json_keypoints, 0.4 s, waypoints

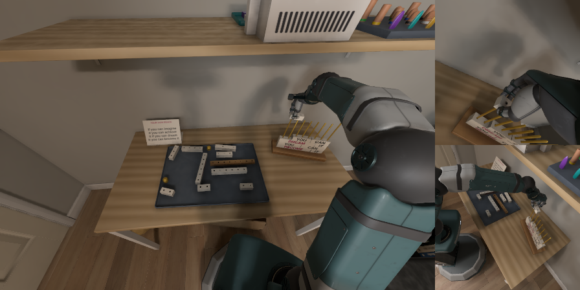R 684 124 1013, 4 2 -100, 99 16 4, 19, tips 15 28 124, 24 62 125, 6 63 125. Base. Head 26 49. Camera 11 207 1437, 60 28 -75, 43 -90 0
{"arm": {"points": [679.5, 121.8, 1133.1, 664.6, 120.6, 1012.4, 703.4, 126.8, 1014.0], "thumb": [14.5, 28.1, 124.3], "index": [23.8, 61.6, 125.5], "middle": [6.1, 63.4, 124.9]}, "base": [0.0, 0.0, 0.000], "head": [0.445, 0.848]}

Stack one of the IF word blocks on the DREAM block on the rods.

{"arm": {"points": [679.6, 121.9, 1121.1, 671.8, 121.8, 1000.7, 696.2, 125.7, 1001.7], "thumb": [16.0, 39.3, 121.3], "index": [23.3, 55.5, 124.0], "middle": [6.6, 58.8, 123.4]}, "base": [0.1, 0.0, 0.000]}
